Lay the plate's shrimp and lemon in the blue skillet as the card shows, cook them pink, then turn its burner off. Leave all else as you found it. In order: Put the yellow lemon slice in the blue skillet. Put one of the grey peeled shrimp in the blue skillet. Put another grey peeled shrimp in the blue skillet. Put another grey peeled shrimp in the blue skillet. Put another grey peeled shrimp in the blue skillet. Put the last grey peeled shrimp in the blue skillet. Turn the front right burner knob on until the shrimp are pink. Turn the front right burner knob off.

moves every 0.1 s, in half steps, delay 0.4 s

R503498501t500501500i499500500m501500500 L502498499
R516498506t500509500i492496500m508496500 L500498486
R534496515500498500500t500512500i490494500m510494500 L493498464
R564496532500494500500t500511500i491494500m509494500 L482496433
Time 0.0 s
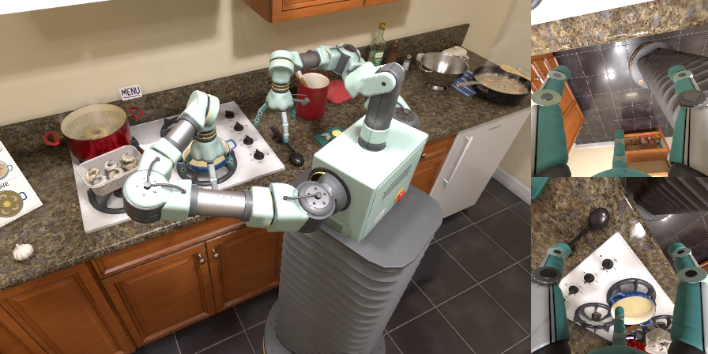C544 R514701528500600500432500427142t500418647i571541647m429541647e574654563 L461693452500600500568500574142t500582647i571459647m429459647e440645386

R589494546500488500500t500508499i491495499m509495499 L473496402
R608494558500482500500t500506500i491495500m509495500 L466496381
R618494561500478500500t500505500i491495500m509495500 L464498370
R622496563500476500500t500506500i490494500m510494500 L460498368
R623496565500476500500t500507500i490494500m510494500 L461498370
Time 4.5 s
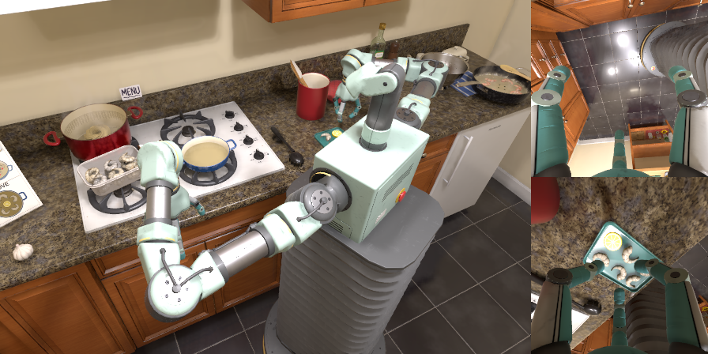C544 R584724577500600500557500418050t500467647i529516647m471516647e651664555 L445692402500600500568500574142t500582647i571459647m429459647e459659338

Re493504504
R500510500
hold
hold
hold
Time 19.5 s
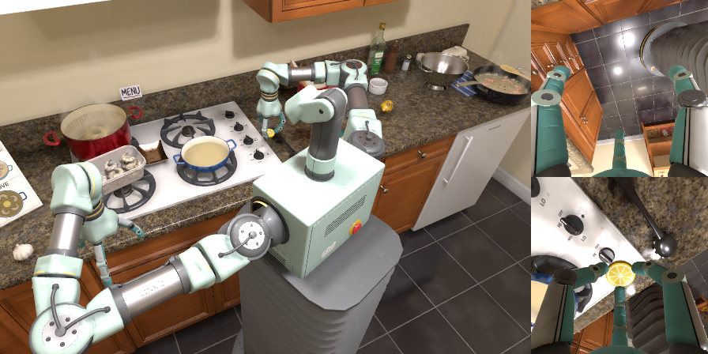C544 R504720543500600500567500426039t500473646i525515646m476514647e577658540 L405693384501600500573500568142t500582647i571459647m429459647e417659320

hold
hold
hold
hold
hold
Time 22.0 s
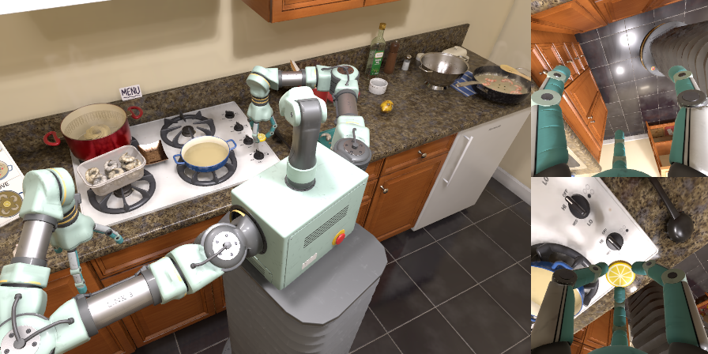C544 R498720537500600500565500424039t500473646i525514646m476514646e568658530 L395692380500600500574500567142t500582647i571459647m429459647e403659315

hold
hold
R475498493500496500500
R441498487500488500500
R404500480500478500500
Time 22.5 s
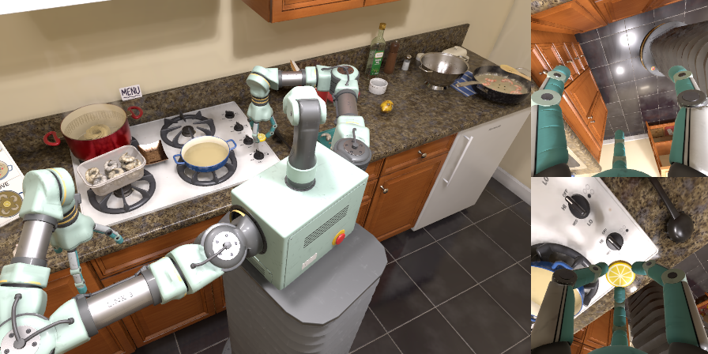C544 R498720537500600500565500424039t500473646i525514646m476514646e568658530 L395692380500600500574500567142t500582647i571459647m429459647e403659315

R380500477500468500500
R366500474500462500500
R362500473500458500500
R364502473502460502500
R372504474502464502500
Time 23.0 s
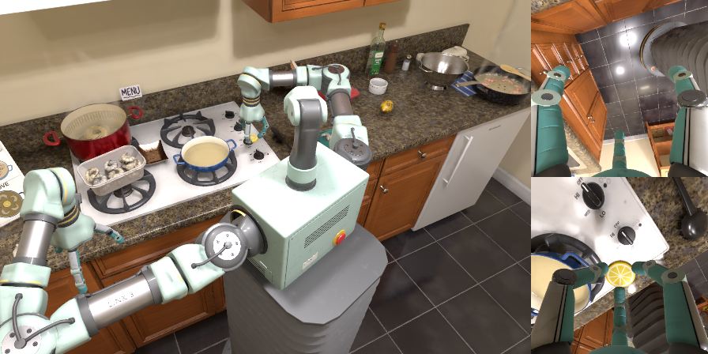C544 R488720535500600500571500429039t500473646i525514646m476514646e560657531 L395692380500600500574500567142t500582647i571459647m429459647e403659315

R386506476502474502500
R406506480
R431510486500494502500
R455510490
R476508495
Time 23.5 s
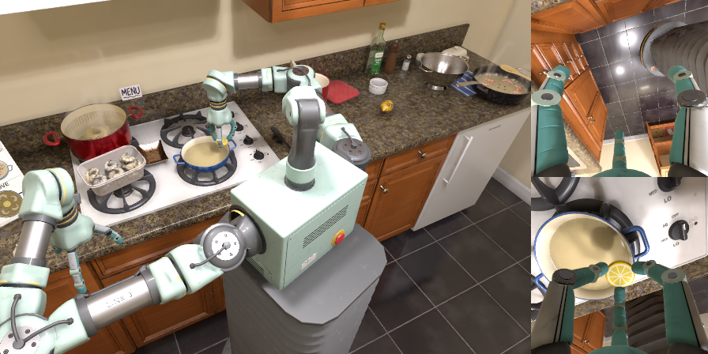C544 R459721531501600500587499452039t500473646i525514646m476514646e532657527 L395692380500600500574500567142t500582647i571459647m429459647e403659315

hold
hold
hold
hold
hold
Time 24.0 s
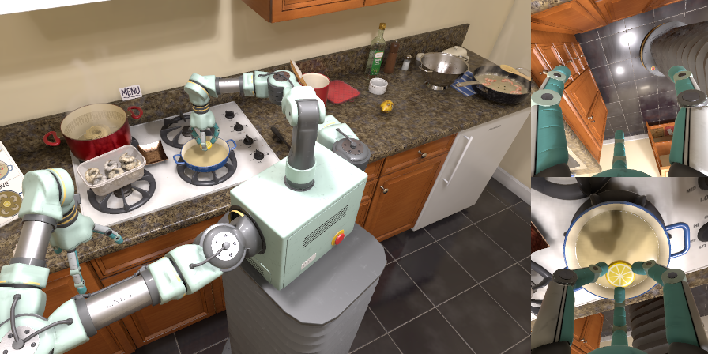C544 R446723528500600500590500455039t500473646i525514646m476514646e517658521 L395692380500600500574500567142t500582647i571459647m429459647e403659315

R504520500
R502544502
R502562504
R502562504
R502552502
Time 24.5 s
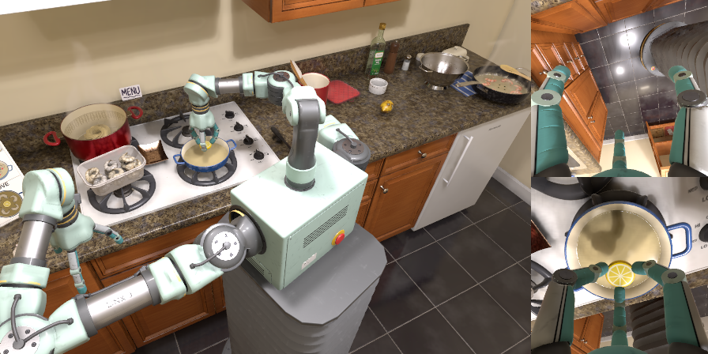C544 R446723528500600500590500455039t500473646i525514646m476514646e516659521 L395692380500600500574500567142t500582647i571459647m429459647e403659315

R502540500
R502522500
hold
hold
hold
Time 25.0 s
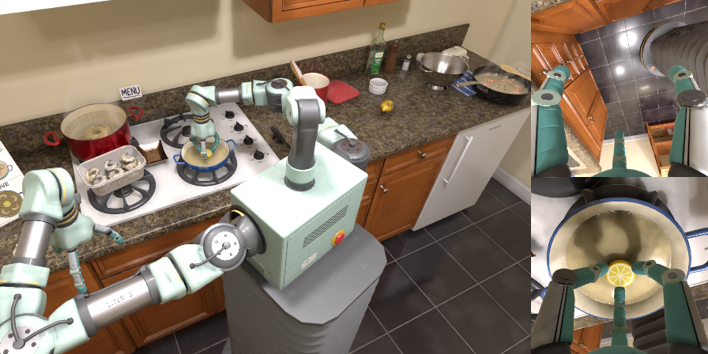C544 R446735529500600500589500455039t500473646i525514646m476514646e516665520 L395692380500600500574500567142t500582647i571459647m429459647e403659315

Ri495497499
Rt500502499i497498499m502499499
Rt500497500i501501500m498501501
Rt500494500i504502500m495502501
Rt500494500m495503501
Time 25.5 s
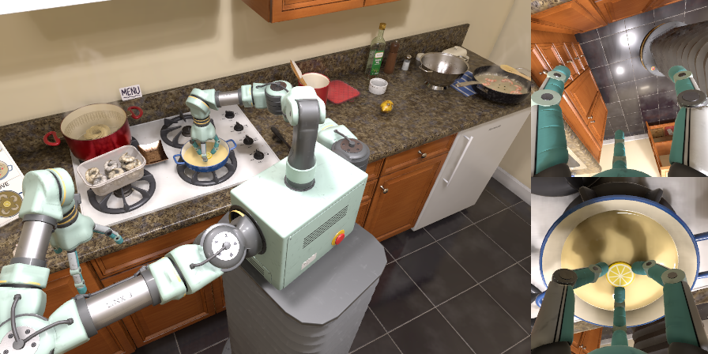C544 R445737529500600500589500455039t500473646i525514646m476514646e515667520 L395692380500600500574500567142t500582647i571459647m429459647e403659315

hold
R504492498m497502500
R504470498
R510442501
R534420506m500499500
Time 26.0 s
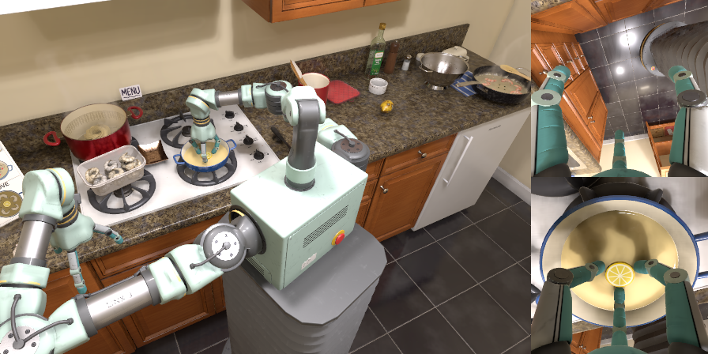C544 R445737529500600500589500455049t500467646i528516646m472516646e515667520 L395692380500600500574500567142t500582647i571459647m429459647e403659315

R565414512500498500500m501499500
R601430518500496500500
R624452521500494500500
R636476525498490500500
R640488525498488498500
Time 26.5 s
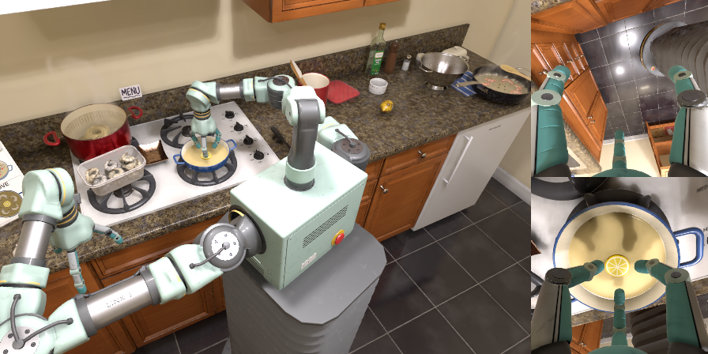C544 R448728530500600500590500455052t500466646i529516646m470517646e517663521 L395692380500600500574500567142t500582647i571459647m429459647e403659315

R638496525498486498500
R638496523500486498500
R638498523500486500500
R640498523500486500500
R640498525498486500500
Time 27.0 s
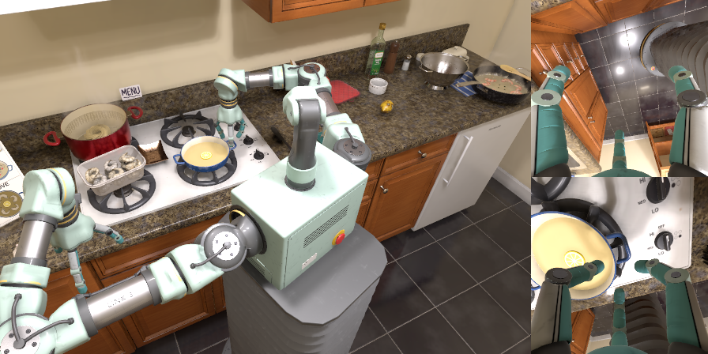C544 R473721534500600500592500461051t500466646i529516646m471516646e541656529 L395692380500600500574500567142t500582647i571459647m429459647e403659315

R640498525500486500500
R640498525500486498500
R640498525500486498500
R638498525498486498500
R638498525498486500500
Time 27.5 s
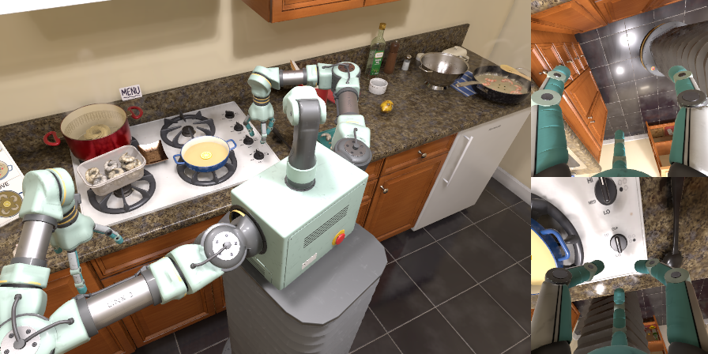C544 R501720539500600500596500471051t500466646i529516646m471516646e569655530 L395692380500600500574500567142t500582647i571459647m429459647e403660315

R638498525500486500500
R638498523500488500500
R638500523500488500500
R638502523500488498500
R638508525500488498500
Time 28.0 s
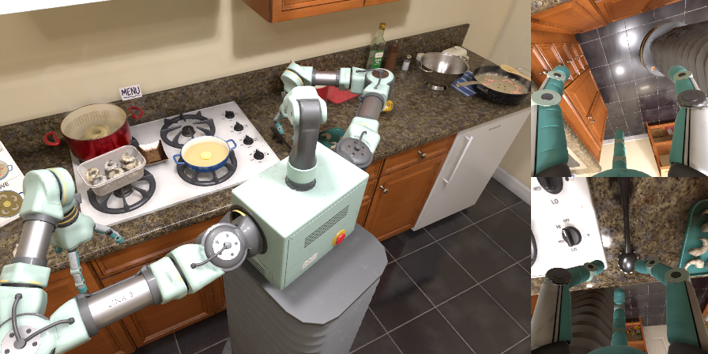C544 R530721544500600500598500480051t500466646i529516646m471516646e595657523 L395692380500600500574500567142t500582647i571459647m429459647e403659315

R634516524500488498500
R626534521
R613550518500494500500
R587562513
R559566509
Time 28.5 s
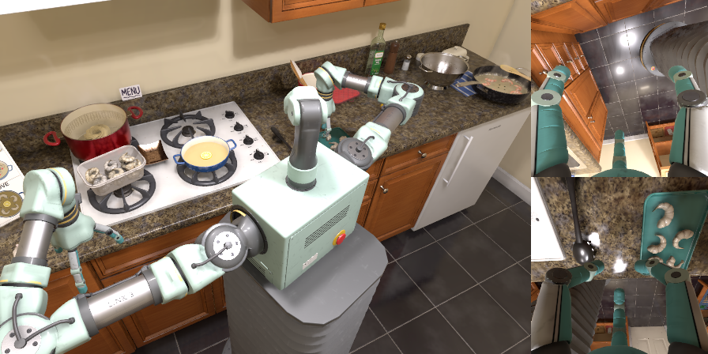C544 R559721549500600500599500489051t500466646i529516646m471516646e616662511 L395692380500600500574500567142t500582647i571459647m429459647e403659315

R534558504
R516544502
R506526499
hold
hold
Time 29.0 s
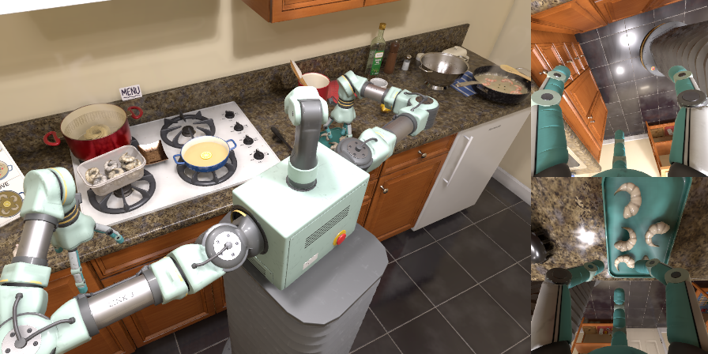C544 R578733553500600500600500493051t500466646i529516646m471516646e626668502 L396692380500600500574500567142t500582647i571459647m429459647e403659315

hold
hold
hold
hold
hold
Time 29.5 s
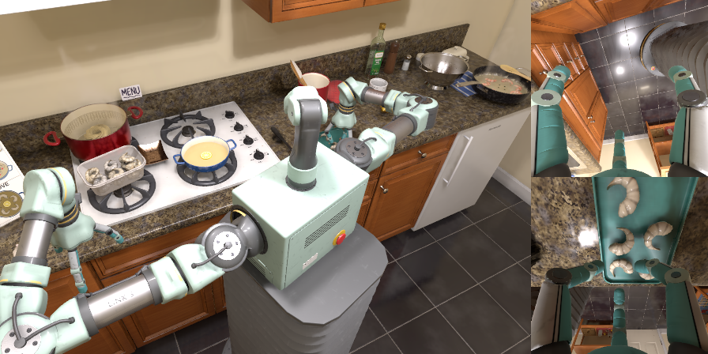C544 R580738553500600500600500492051t500466646i529516646m471516646e627668501 L395692380500600500574500567142t500582647i571459647m429459647e403659315

R498496498
hold
hold
hold
R500502498t500503500i497498500m503498500
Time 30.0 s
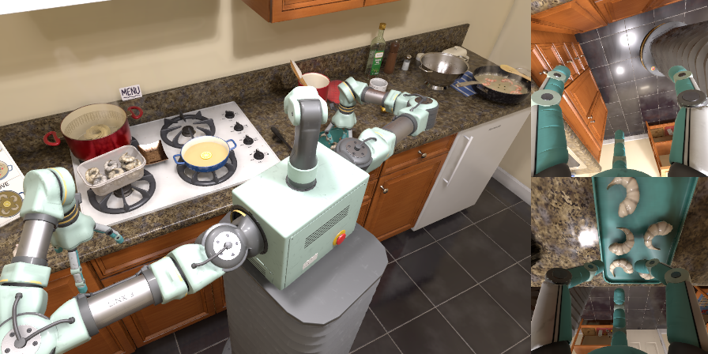C544 R580738553500600500600500492051t500466646i529516646m471516646e627668501 L395692380500600500574500567142t500582647i571459647m429459647e403659315

R500508496t500510500i492496500m504498500
R500514496t500506500i496498500m504498500
R500516498t500504500i496498500m504498500
R500516498t500503500i497498500m504498500
R500516498m504498500
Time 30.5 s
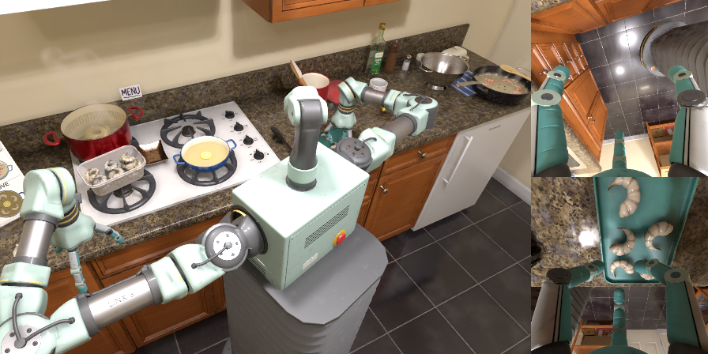C544 R579738553500600500600500492048t500468646i528516646m472516646e626668501 L395692380500600500574500567142t500582647i571459647m429459647e403659315

R500514498i497498499m503499499
R500516498t500506498i493496497m507496497
R500522498t500501500i498499500m502499500
R500530498t500504499i495497499m505497499
R500530498t500497501i503502502m497501502
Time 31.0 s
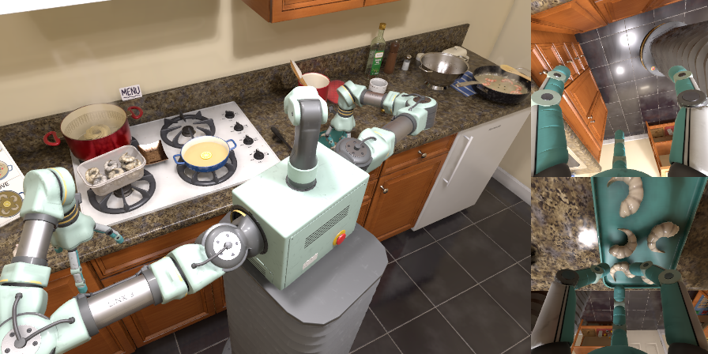C544 R579742553500600500600500492033t500476646i521512646m478513646e626668502 L395692380500600500574500567142t500582647i571459647m429459647e403659315

R502526498
hold
R500506496
hold
hold
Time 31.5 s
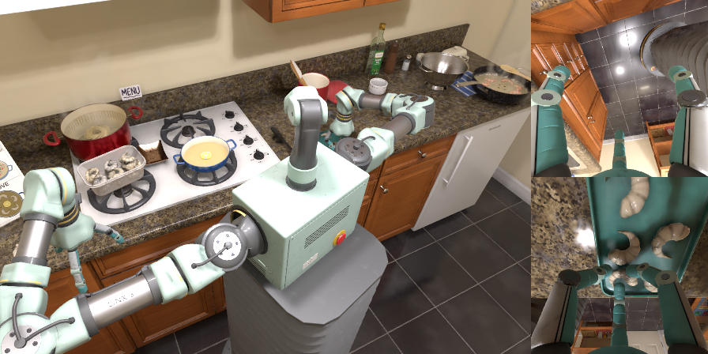C544 R579747553500600500600500492026t500478646i518510646m481511646e625668503 L395692380500600500574500567142t500582647i571459647m429459647e403659315

hold
hold
Rt500504500i496498500m504498500
hold
Rt500504500i496497500m505498500
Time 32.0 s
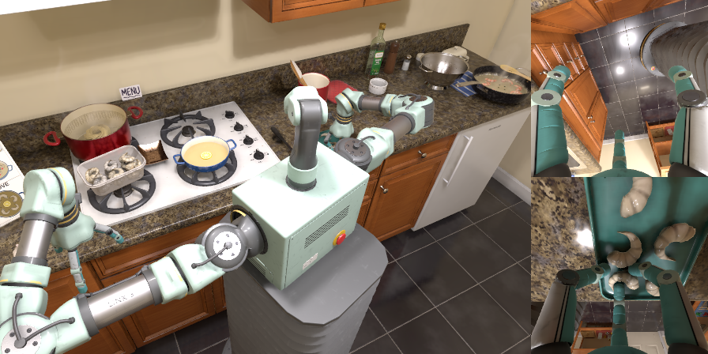C544 R579749552500600500600500492031t500476646i520512647m479512647e625668503 L395692380500600500574500567142t500582647i571459647m429459647e403659315

Rt500504500i496497500m505498500
Rt500504500i496497500m505498500
Rt500504501i499500500m500500499
Rt500504500i500501499m500500499
Rt500501500i497499499m502499499
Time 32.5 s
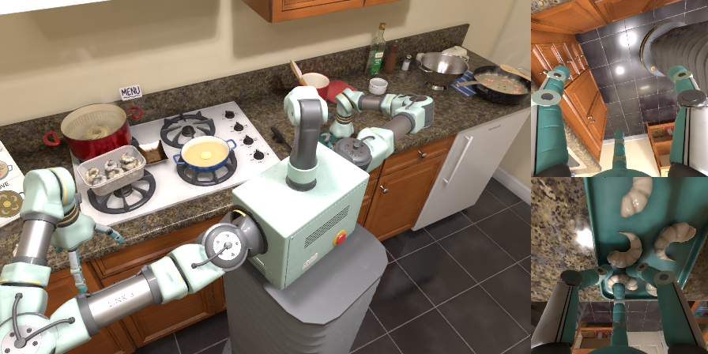C544 R579749552500600500600500492023t500481646i517510647m483510647e625668503 L395692380500600500574500567142t500582647i571459647m429459647e403659315

Rt500502498i492496497m508496497
Rt500503498i491495497m509495497
R502482498i493496497
R502454498t500502499i495499498m506498498
R494418499
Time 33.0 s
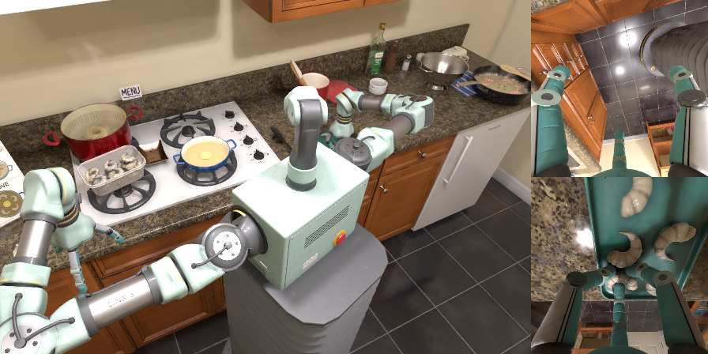C544 R579749552500600500600500492020t500485647i516509647m483509647e625668503 L395692380500600500574500567142t500582647i571459647m429459647e403659315

R484390498502500500500
R462380495504502502500m507498497
R435386490504504502500i494500498
R405408486505508505500t500502499
R383436484507510505500i493499497m508497497
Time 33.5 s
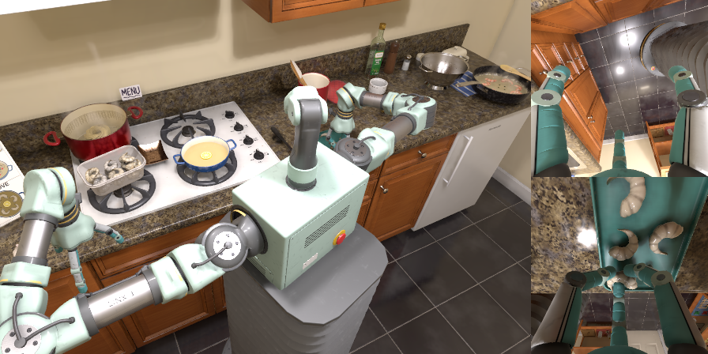C544 R579741553500600500600500492017t500485646i515507647m484508647e626668502 L395692380500600500574500567142t500582647i571459647m429459647e403659315

R371462484509512507500t500501500i494500498m506498498e439470553 Le500502502
R365480484509512507500
R363490481509512509500
R362496479509512509500m507497497
R362498479509512511500
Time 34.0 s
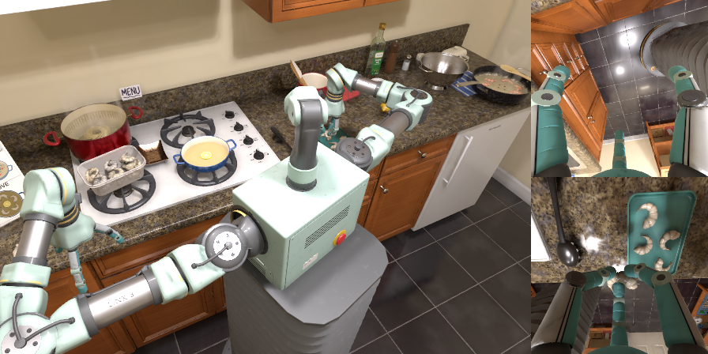C544 R562722551497600504599503488017t500486646i515507647m484508647e622665506 L395692380500600500574500567142t500582647i571459647m429459647e403659315

R361498481509512511500
R361498481509512511500m508498497
R361498483509512511500
R361498483509512511500e382484540
R361498483509512511500m507498497e381486534
